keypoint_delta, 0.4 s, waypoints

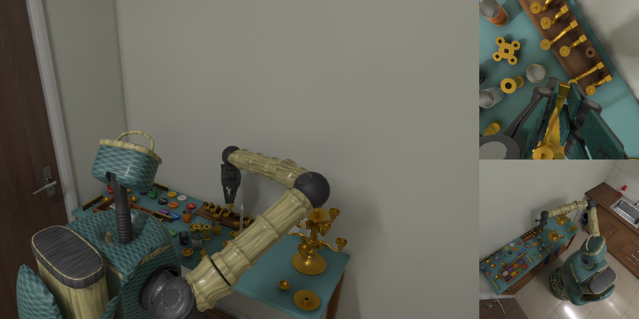R -8 971 1501, -3 99 17, 99 1 16, 13. Camera 1174, 2 46 89, 100 -4 0

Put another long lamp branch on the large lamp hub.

R587453390504501484472501495
